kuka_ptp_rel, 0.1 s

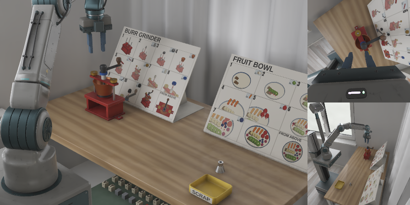R joints -36 37 -6 64 4 78 141, 575 330 267, 1 0 -100, 94 -35 0, 37. Torso joints 494. Camera -546 -1069 858, 65 64 -41, 70 -71 1

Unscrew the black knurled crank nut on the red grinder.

PTP_REL {A1 0.33, A2 0.81, A3 -0.01, A4 -0.11, A5 0.10, A6 -0.67, A7 -0.36}
